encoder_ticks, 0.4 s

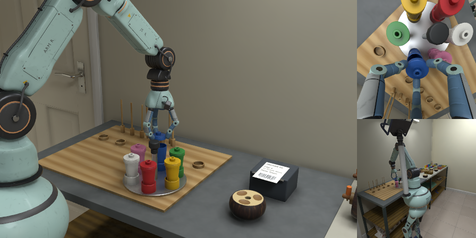R joints 15 29 103 -4 49 -124, 448 -142 141, -11 -5 -99, -38 93 0, 44, tips 0 -28 146, 27 16 146, -26 15 146. Torso joints 317. Base. Camera -617 -914 683, 79 51 -35, 55 -84 1
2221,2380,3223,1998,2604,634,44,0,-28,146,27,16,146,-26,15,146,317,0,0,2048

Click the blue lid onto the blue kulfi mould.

2224,2392,3219,1996,2601,632,30,0,-16,142,11,6,140,-9,6,139,317,0,0,2048
